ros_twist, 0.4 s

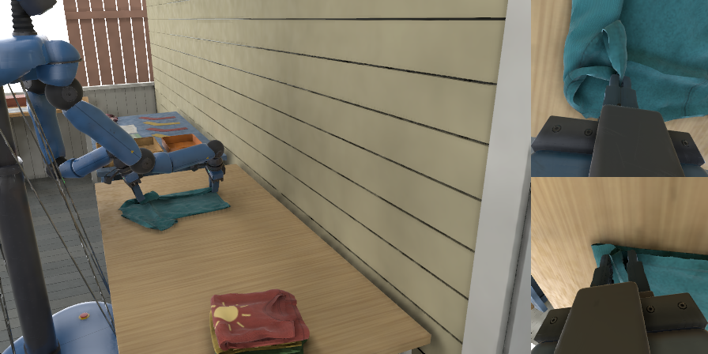R 662 -97 33, 14 41 -90, -13 -89 -43, 24. L 339 -63 53, 29 -6 -96, -10 -99 3, 4. Base. Camera -267 -1845 753, 54 78 -33, 82 -58 -3

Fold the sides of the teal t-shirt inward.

right_twist: {linear: {x: -0.009, y: -0.051, z: 0.006}, angular: {x: -0.19, y: 0.05, z: 0.00}}
right_gripper: {position: 0.024}
left_twist: {linear: {x: 0.000, y: 0.000, z: 0.000}, angular: {x: 0.00, y: 0.00, z: 0.00}}
left_gripper: {position: 0.002}
cmd_vel: {linear: {x: 0.000, y: 0.000}, angular: {z: 0.000}}
